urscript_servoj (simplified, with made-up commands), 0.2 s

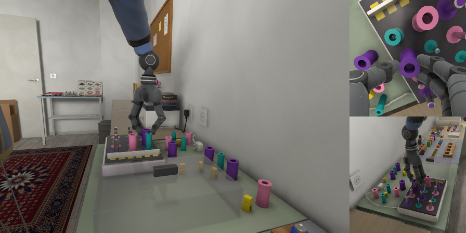R joints 125 22 -118 111 -66 27 28, 686 -36 110, -2 0 -100, -86 51 2, 27, tips 0 -25 176, 15 25 178, -15 24 178. Torso joints 503. Base. Camera 556 -750 301, 32 93 -18, 95 -32 4
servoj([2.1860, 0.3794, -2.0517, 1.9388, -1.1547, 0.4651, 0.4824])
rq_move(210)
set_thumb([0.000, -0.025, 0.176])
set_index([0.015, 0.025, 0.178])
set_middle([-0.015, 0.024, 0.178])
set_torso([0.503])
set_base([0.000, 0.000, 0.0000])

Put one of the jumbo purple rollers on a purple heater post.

servoj([2.1862, 0.3803, -2.0516, 1.9387, -1.1551, 0.4653, 0.4816])
rq_move(205)
set_thumb([0.000, -0.027, 0.176])
set_index([0.015, 0.027, 0.178])
set_middle([-0.015, 0.026, 0.178])
set_base([0.000, 0.000, 0.0001])
